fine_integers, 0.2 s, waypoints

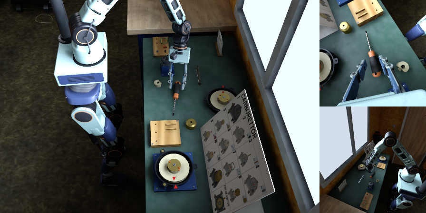R 427 -75 61, -10 -40 -91, -97 26 -1, 46. Camera 252 -1069 1160, 6 62 -78, 99 -10 -1
42736,-7492,6062,16946,-22115,3739,4615

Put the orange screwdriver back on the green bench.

42923,-7610,10362,17679,-22149,4423,4614
